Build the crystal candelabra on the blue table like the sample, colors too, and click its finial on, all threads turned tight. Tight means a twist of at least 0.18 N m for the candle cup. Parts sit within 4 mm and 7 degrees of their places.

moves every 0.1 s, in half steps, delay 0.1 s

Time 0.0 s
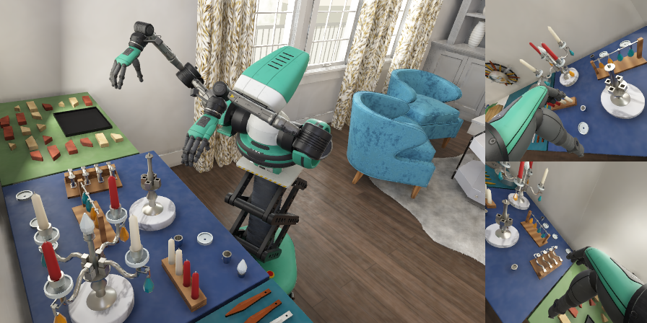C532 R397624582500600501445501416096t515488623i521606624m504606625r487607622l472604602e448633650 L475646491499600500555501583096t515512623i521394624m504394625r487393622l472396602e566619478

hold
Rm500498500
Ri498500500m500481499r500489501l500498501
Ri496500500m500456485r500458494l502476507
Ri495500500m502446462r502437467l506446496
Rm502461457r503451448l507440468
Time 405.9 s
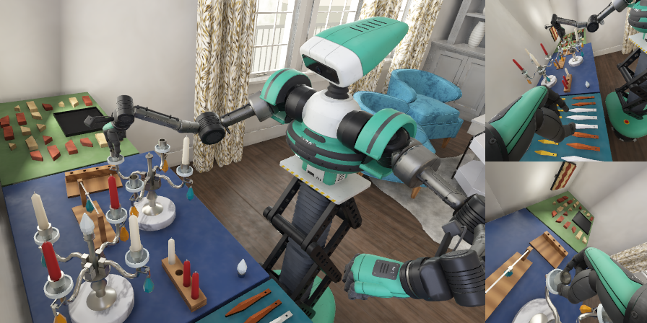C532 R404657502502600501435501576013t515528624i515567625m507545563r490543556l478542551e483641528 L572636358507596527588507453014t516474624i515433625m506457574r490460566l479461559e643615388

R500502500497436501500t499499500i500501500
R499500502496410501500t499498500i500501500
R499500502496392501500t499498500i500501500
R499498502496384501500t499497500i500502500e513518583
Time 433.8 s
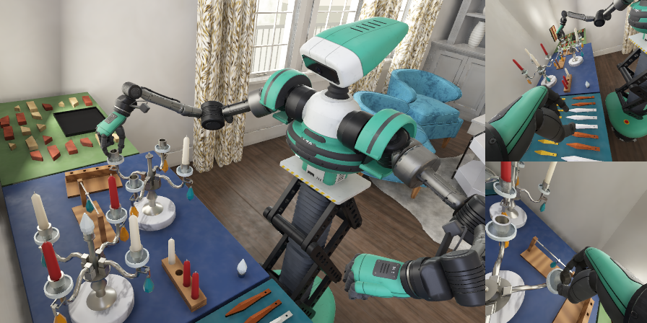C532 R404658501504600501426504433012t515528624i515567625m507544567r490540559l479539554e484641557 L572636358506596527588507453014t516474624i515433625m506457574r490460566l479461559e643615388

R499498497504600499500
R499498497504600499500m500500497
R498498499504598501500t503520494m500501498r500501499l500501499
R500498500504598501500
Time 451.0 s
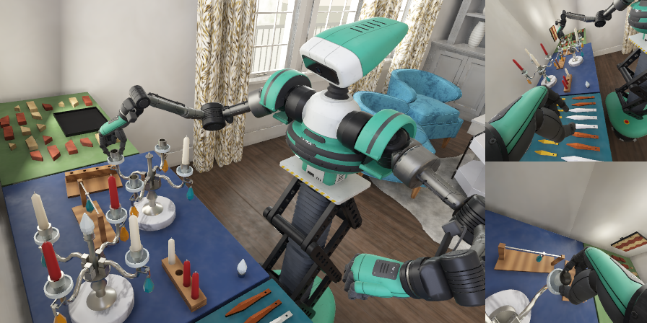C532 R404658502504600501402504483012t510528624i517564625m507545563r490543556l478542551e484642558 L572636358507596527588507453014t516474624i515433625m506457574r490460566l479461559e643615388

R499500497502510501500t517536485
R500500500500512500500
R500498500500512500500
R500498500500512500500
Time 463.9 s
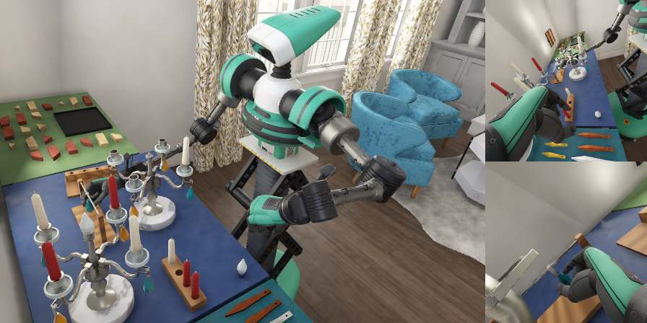C532 R383702485487524404401501514009t515530625i515564626m506543575r490540566l478539560e473672583 L527636397507596527586507450019t515477624i515429625m506457574r490460566l479461559e599615425

Rt500500499i500498500
Rt500506498i501493498m500500499r500500499l501500499
Rt501511496i502490496m500500497r500500497l501500497
Rt501512496i502489496
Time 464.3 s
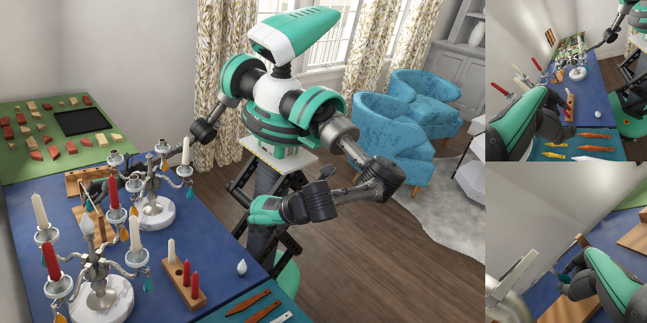C532 R383702485487524404401501514007t515531624i515562626m506543574r490540566l479539560e473672583 L527636397507596527586507450021t515478624i515428625m506457574r490460566l479461559e599615425

R498494499t501513497m500500497r500500497l501500497
R498484499t501512497i501489497m500500497r500500497
R503480503m500500497r500500497l500500498 L490500509497504503500
R511486506t502512496i502488496m500500497r500500497l500500498 L471504522490512509500
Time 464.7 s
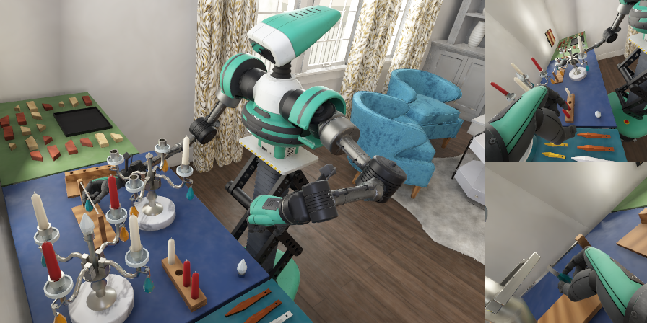C532 R383701485486524404401501514005t515533624i516561625m506544570r490540562l479539556e472671584 L527636397507596527586507450021t515478624i515428625m506457574r490460566l479461559e599615425

R515496512t502513496i502487495m500500497r500500497l500500498 L447508541481524519500
R515498512m500500497l500501498 L427510557476532527500
R515494518i502487496m500500497r500501498l500501498 L417510566473534535500
R515488529t502514496i502486496m500500497r500501498 L414510569474534538500
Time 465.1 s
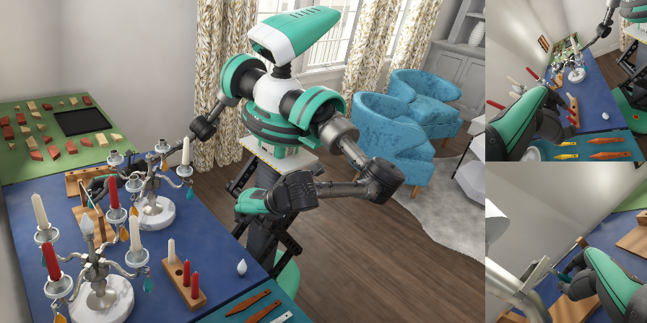C532 R385700486486524404401501514005t515533624i516561625m507544567r490540559l479540553e472671588 L518637403500599515577510438021t515478624i515428625m506457574r490460566l479461559e598616424

R512476544l500501499e501490558 L414510569475534540500
R503458556t502515495i502485495m500501498r500501499l500501499e492478571 L416510570478534543500
R491432556503496499500t502516495i503484494l500501499e454444588 L418510571480532546500
R481408548508488494500t502518494i503482493r499501499e413394597 L420510571481530548500
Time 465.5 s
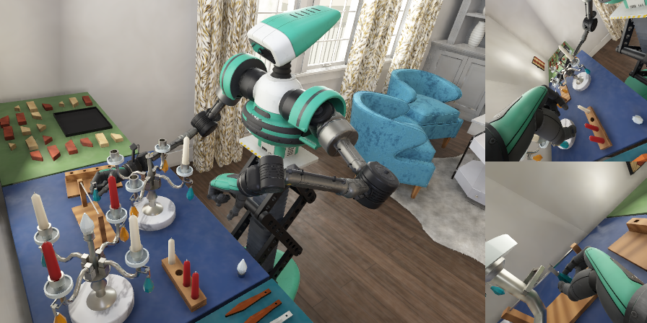C532 R387695494486524404401501514005t515533624i515561625m507544564r490541557l478541552e472669599 L499639416475597501557515419021t515478624i515428625m506457574r490460566l479461559e595620424

R478406533512482491500t503519494i503481493r499501499 L429506562483526543500
R484426516512482489500t503519493i503482493r500501499 L449502543489518532500
R492448504511482487500 L466502530492512523500
R495452496510482489500r500501500 L474502527495510521500
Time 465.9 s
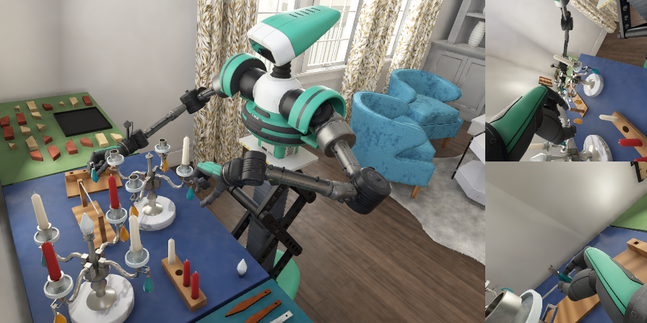C532 R384679501497531405400505505005t515533624i515561625m507545563r490542556l478542551e456648614 L484640428450586496537518409021t515478624i515428625m506457574r490460566l479461559e592626424

R494452498512482489500e454400503 L474504527495510520500e494510500
R494456498512484491500 L474502527495510520500
R499462497509488493500 L477500522495508515500
R502470494506490494500 L481500519495506513500
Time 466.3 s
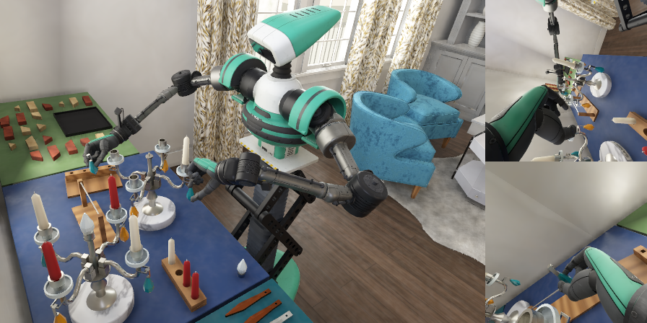C532 R384671500510538408401512494005t515533624i515561625m507545563r490543556l478542551e446628615 L478640434438579497528518406021t515478624i515428625m506457574r490460566l479461559e591628425

R508474488505490493500 L484500516496506511500
R506474489505490493500 L486500516498506512500
R506474489505490493500e488444485 L484500516498506512500
R503474492504492495500e489456488 L484500516497506509500
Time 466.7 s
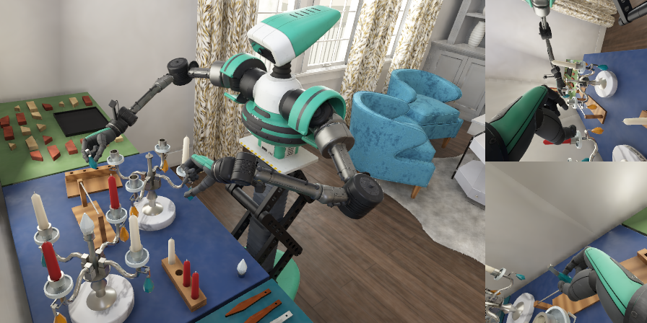C532 R385665499518540410402517488005t515533624i515561625m507545563r490543556l478542551e443616613 L475640437432573498522518404021t515478624i515428625m506457574r490460566l479461559e589630425

R505476491504492495500e495468490 L484500516497506509500
R503472491506492496500 L486500516496506511500
R509466486506488494500 L482500521497506514500
R526446473505482491500 L463502540493512527500
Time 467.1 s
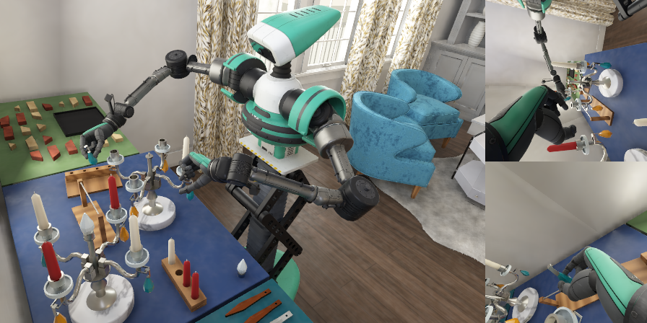C532 R385660498524542412404521484005t515533624i515561625m507545563r490543556l478542551e441609611 L471640440426568499517517403021t515478624i515428625m506457574r490460566l479461559e587633426

R547422457502476488500 L442500562490520541500
R569414448496474492500 L430500577488526551500
R583422451491476497500 L429498581490526552500e439564527
R596436457483480505500 L429496581492526552500e433562534
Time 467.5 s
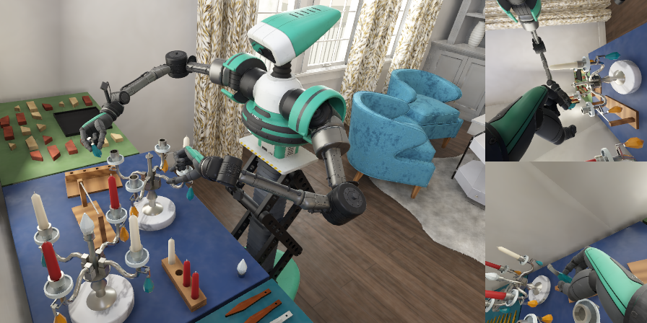C532 R394647490539541418408527471005t515533624i515561625m507545563r490543556l478542551e441608610 L460640451412548505502513401021t515478624i515428625m506457574r490460566l479461559e580642429

R599446465478486509500 L434494579493526550500
R585464477479490512500 L450494565497520539500
R562480488481494510500 L468496544497514527500
R547488493487498508500 L477496530498510518500
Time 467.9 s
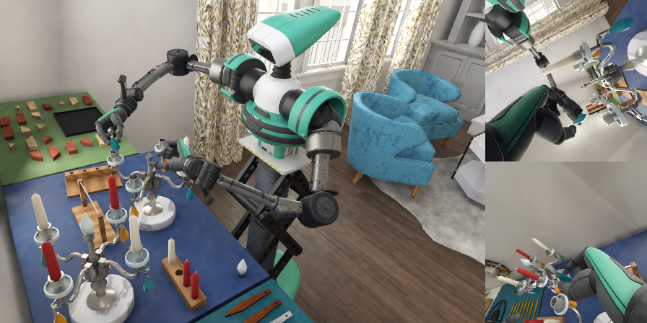C532 R413636483545533417411518458005t515533624i515561625m507545563r490543556l478542551e442607612 L447638467404518519482506402021t515478624i515428625m506457574r490460566l479461559e567653436

R547490493487498508500 L478496526498510516500
R551490493487496508500 L477496528500510517500
R554494496486496510500 L477498528500510517500
R548494502486498510500 L480498527501510515500
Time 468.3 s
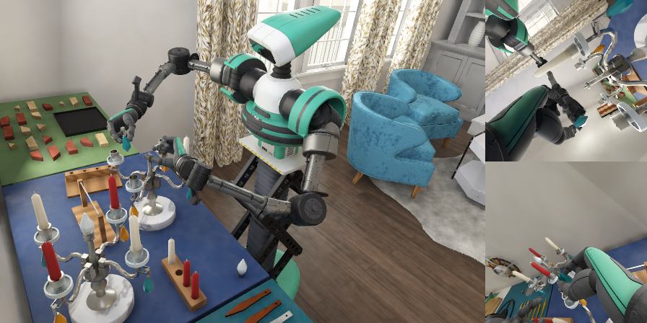C532 R422634482545528415411508455005t515533624i515561625m507545563r490543556l478542551e443607615 L442637473404506526474502403021t515478624i515428625m506457574r490460566l479461559e561657440

R528496504489498507500 L488498517499506510500
hold
hold
hold
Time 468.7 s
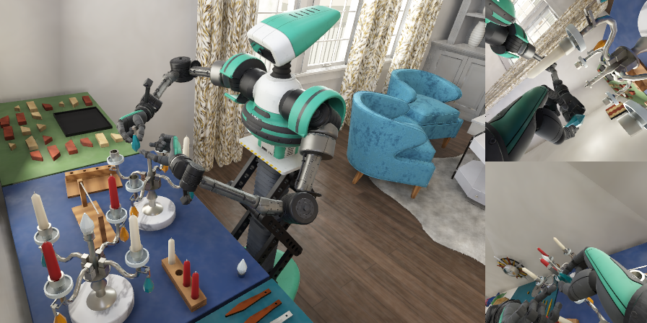C532 R428633482545524414411501454005t515533624i515561625m507545563r490543556l478542551e445616617 L439636477405499530470500405021t515478624i515428625m506457574r490460566l479461559e556659443

hold
hold
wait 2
L499498502
L487498506501496498500
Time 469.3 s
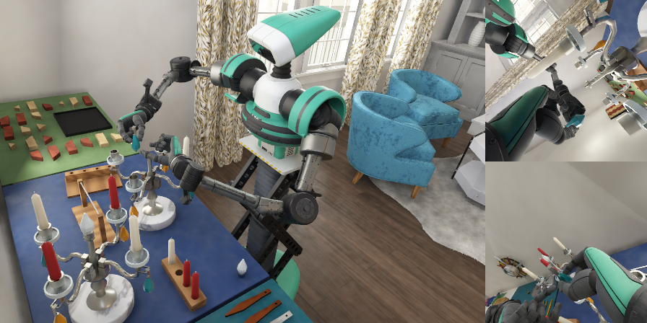C532 R428633482545524414411501453005t515533624i515561625m507545563r490543556l478542551e445616617 L440636477405499530470500405021t515478624i515428625m506457574r490460566l479461559e557659443

L475498510501492498500
L468500512501492498500e480494502
L466500511
L471500509
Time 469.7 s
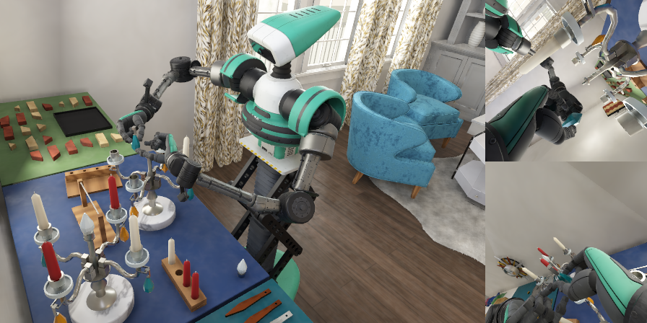C532 R428633482545524414411501454005t515533624i515561625m507545563r490543556l478542551e445616617 L435636478403500526474500403021t515478624i515428625m506457574r490460566l479461559e554658444

L476500507
L483500505
L490498503
hold
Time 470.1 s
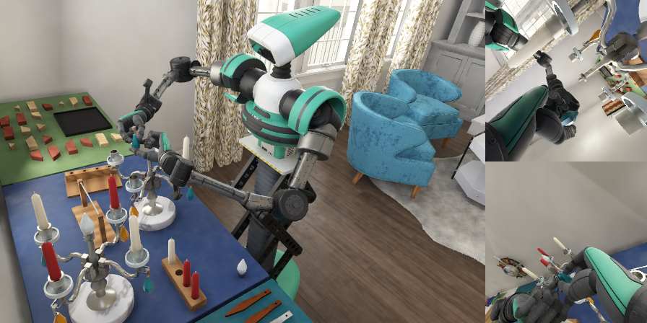C532 R428633482545524414411501453005t515533624i515561625m507545563r490543556l478542551e445616617 L430636480403500526474500403021t515478624i515428625m506457574r490460566l479461559e549657445

L500500500
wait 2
Lt500494500i500504500
hold
Lt500495500i500504500
Lt500496500i500505500
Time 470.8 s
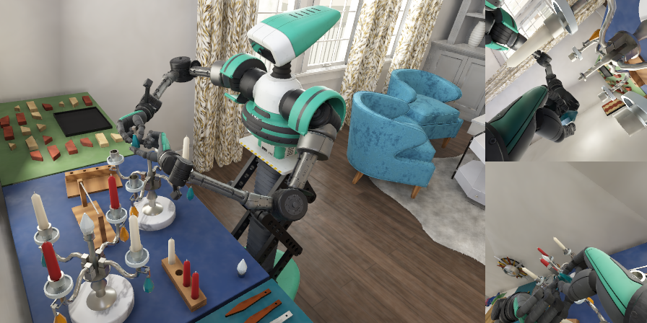C532 R428633482545524414411501453005t515533624i515561625m507545563r490543556l478542551e445616617 L430636480403500526474500403015t515473624i515431625m506457574r490460566l479461559e549657445

Lt500496500
Lt500501500i500505500
Lt500499500i500501500
Lt501491498i501508498m500500499r500500499l500500499
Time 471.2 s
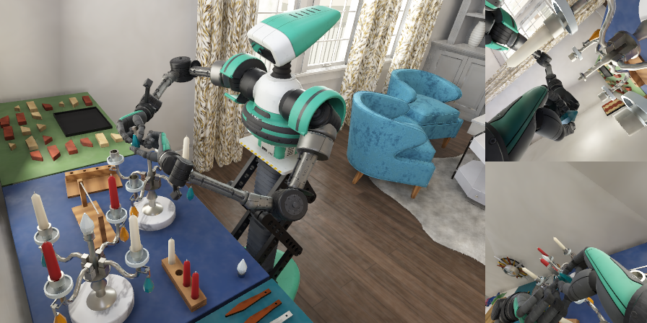C532 R428633482545524414411501454005t515533624i515561625m507545563r490543556l478542551e445616617 L430636480403500526474500403012t515473625i515435626m506457574r490460566l479461559e549657445

Lt502483495i502514495m500500497r500500497l500500497
Lt502479493i503519493
Lm500500497r500500497l501500497
Lm500500497r500500497
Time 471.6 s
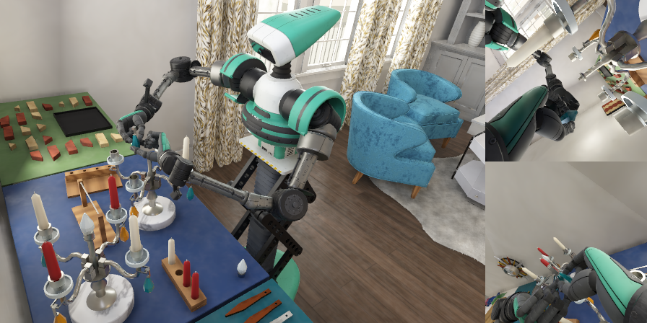C532 R428633482545524414411501453005t515533624i515561625m507545563r490543556l478542551e445616617 L430636480403500526474500403009t515470624i516436625m506457571r490460563l479461557e549657445

Lm500500497l501499498
Lm500500497r500500497l500499498
hold
Rt501514496i502486495 Lm500500497r500499497l500500498
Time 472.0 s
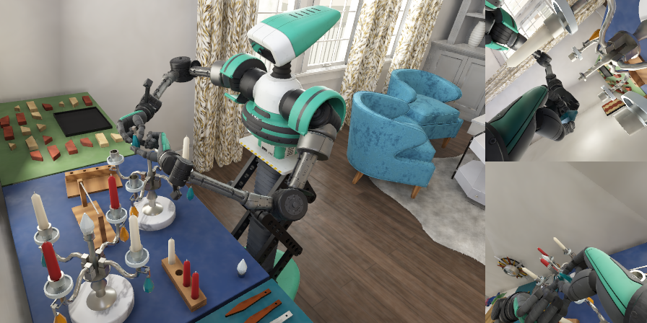C532 R428633482545524414411501453005t515533624i515561625m507545563r490543556l478542551e445616617 L430636480403500526474500403009t515470624i516436625m506457568r490460560l479460554e549657445

Rt501505499i501495499
Rt500499500i500501500 Lm500500497r500499498l500499498
Rt500499500
Rt500499500i500502500
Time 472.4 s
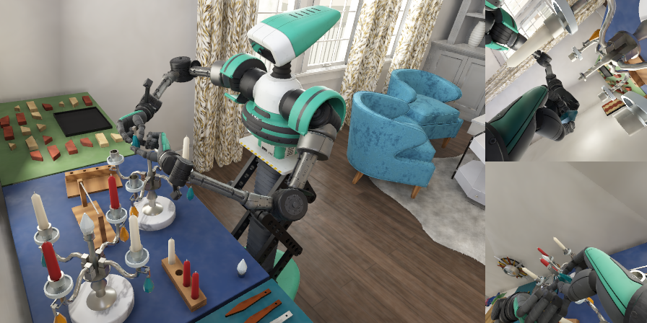C532 R428633482545524414411501453007t515531624i515562626m507545563r490543556l478542551e445616617 L430636480403500526474500403009t515470624i516436625m506457564r490459557l478459552e549657445

Rt501498500i500502500 Lm500499499r500498499
Rt500496500i499504500m500500502r500499501l500499501
Rt500496500r500500503
Ri500503500m500499507r500499504l501498505
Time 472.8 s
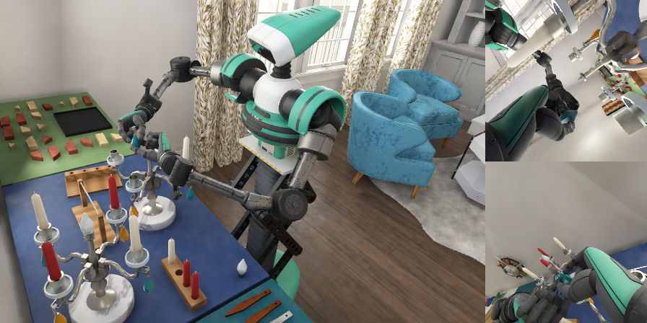C532 R428633482545524414411501453012t515528624i515566626m507545564r490542557l478541551e445616617 L430636480403500526474500403009t515470624i516436625m506456563r490458556l478459551e549657445

Rm500499504l501499504
Rm500499507r500497504l501498504
R499498504m499500505r500498504l500500504
R496496511m499500505r500498503
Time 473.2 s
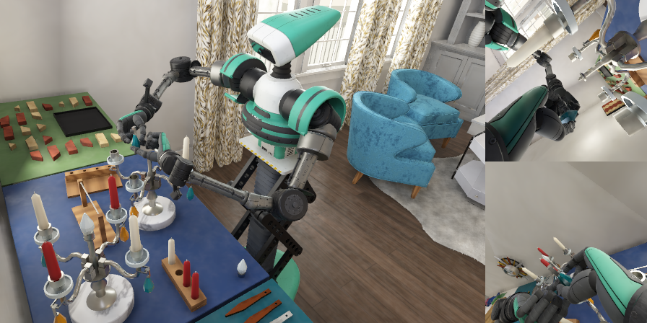C532 R428633482545524414411501453014t515526624i515568626m507543571r490540562l479539556e445616617 L430636480403500526474500403009t515470624i516436625m506456563r490457556l478459551e549657445

R491492520r500500502l500500502
R489492526m500500501r500500502
R486490529
R486492529r500501501
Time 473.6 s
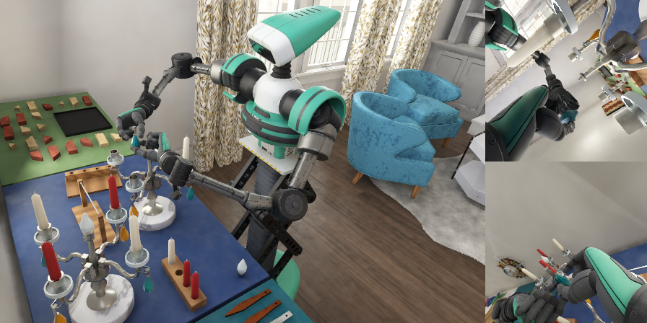C532 R426632486545524414411501454014t515526624i515568626m506543574r490540565l478539559e446612620 L430636480403500526474500403009t515470624i516436625m506456563r490457556l478459551e549657445

R486490529
R487492525
R488492521
R493496514
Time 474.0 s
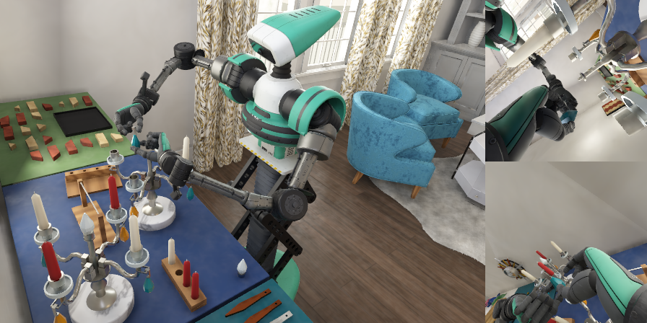C532 R424630491545524414411501454014t515526624i515568626m506543574r490540566l478539559e447602622 L430636480403500526474500403009t515470624i516436625m506456563r490457556l478459551e549657445

R498500506502500501500
hold
hold
hold
hold
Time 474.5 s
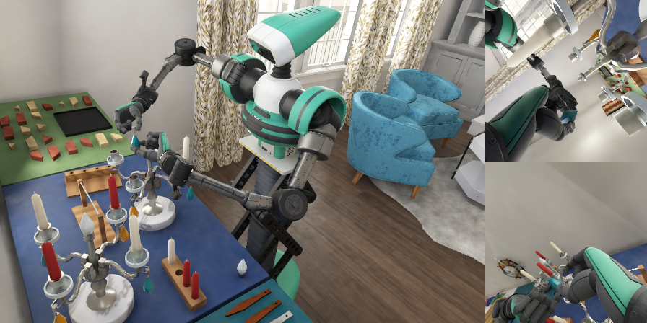C532 R423630493545525414411501454014t515526624i515568626m506543574r490540566l478539559e448599623 L430636480403500526474500403009t515470624i516436625m506456563r490457556l478459551e549657445

hold
R503500499
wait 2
R498500499
R487500495496504505500
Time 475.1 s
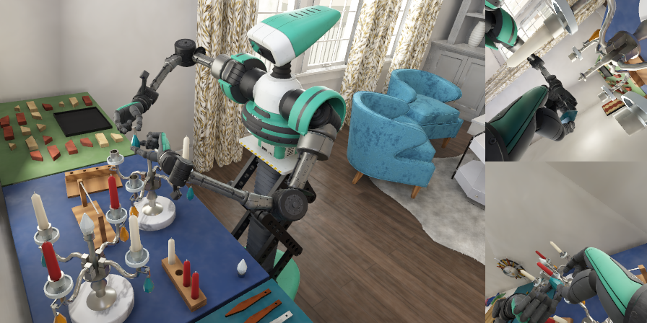C532 R423630492545525414411501454014t515526624i515568626m506543574r490540566l478539559e448599623 L430636480403500526474500403009t515470624i516436625m506456563r490457556l478459551e549657445

R472502488495506509500
R463506489494508511500e496564494
R463502491492508510500e498564495
R463504497492510510500e503568499
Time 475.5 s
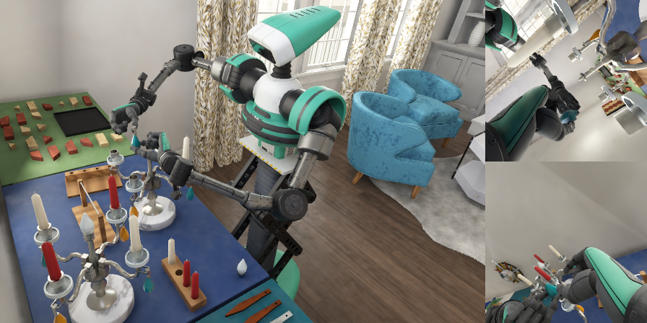C532 R419630490541524412410495456014t515526624i515568626m506543574r490540566l478539559e447606622 L430636480403500526474500403009t515470624i516436625m506456563r490457556l478459551e549657445

R462500499494510511500e502560494
R463500497494510511500e503554492
R461500501492510510500e505554491
R455502514491514514500
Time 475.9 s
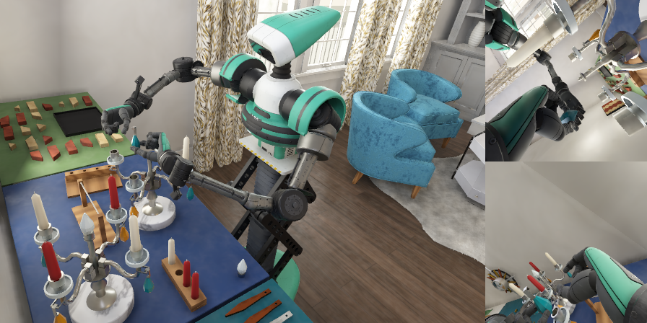C532 R411631489534524409408487462014t515526624i515568626m506543574r490540566l478539559e447618621 L430636480403500526474500403009t515470624i516436625m506456563r490457556l478459551e549657445

R452504528490516516500
R449502535491518518500
R463502540491520518500
R479504548492522516500
